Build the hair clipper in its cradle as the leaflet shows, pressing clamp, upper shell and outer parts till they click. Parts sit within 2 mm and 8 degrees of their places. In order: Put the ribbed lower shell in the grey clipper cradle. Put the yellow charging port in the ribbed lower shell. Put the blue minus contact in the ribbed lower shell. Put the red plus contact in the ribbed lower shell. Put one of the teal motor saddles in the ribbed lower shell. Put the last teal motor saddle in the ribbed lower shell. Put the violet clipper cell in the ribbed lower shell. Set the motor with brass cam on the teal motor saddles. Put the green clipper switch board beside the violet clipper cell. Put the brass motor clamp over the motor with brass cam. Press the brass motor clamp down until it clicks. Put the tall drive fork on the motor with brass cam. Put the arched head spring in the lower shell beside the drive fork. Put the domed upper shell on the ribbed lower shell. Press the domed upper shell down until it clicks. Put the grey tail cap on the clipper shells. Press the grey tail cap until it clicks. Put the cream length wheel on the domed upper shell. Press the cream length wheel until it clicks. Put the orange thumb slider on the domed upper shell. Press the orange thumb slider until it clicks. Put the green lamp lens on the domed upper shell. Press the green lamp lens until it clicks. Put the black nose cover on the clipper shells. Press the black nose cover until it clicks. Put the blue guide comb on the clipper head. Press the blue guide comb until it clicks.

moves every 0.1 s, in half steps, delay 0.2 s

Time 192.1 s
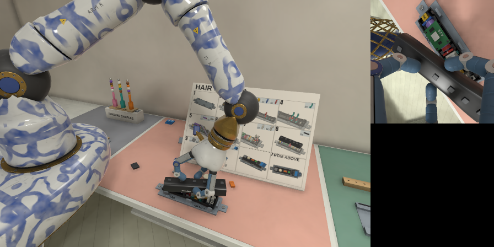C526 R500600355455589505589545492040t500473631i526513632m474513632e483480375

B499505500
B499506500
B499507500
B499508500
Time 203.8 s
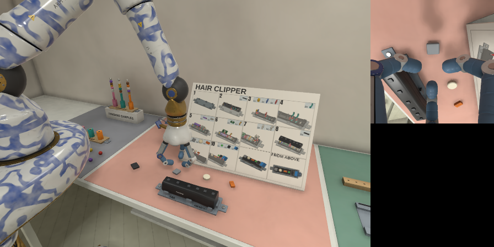C526 R491607387500600500595500530034t500475632i521512632m478512632e454472391

hold
R500500500
R502504501
R498516499
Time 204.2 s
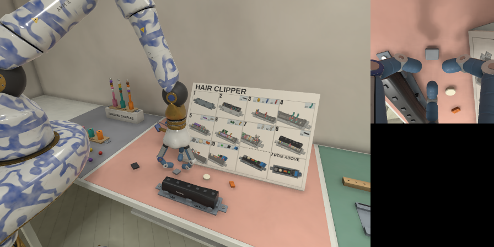C526 R491610388500600500595500532034t500475632i521512632m478513632e455474391

R496528499
R498532499
R500528500
R500522500502498501500
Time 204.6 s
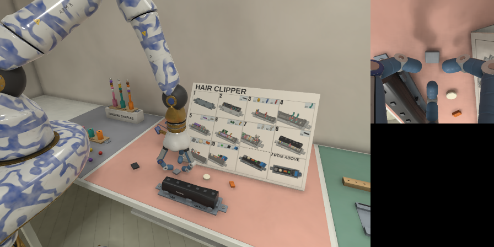C526 R490613388500600500595500532034t500475632i521512632m478513632e457476391

R500514500
hold
R500502500
hold
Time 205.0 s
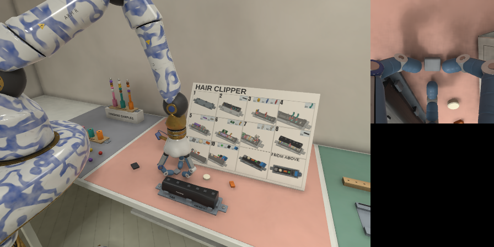C526 R490618388500600500594500533034t500475632i521512632m478513632e461479390

hold
Rt500503500i498499500m502499500
Rt500505500i496498500m504498500
Rt500505500
Rt500501500i499500500m502499500
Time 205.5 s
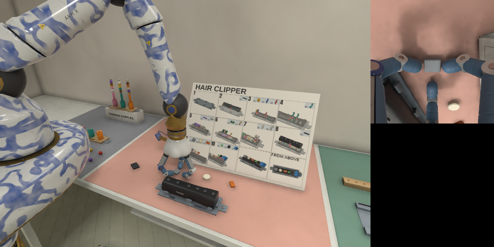C526 R490618388500600500594500533034t500475632i521512632m478513632e461480390

Rt500500499i498498499m502499499
Rt500502498i496497497m503498497
R500498500m503498498
R500494500t500503499i496497498m503498499
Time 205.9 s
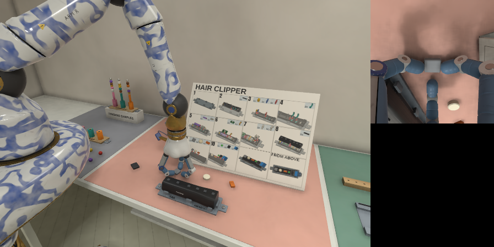C526 R490618388500600500594500533027t500478632i518511632m482511632e461480390

R501486498
R498468493t500504499
R495448484500496500500i497495499m501499500
R489436461500484500500
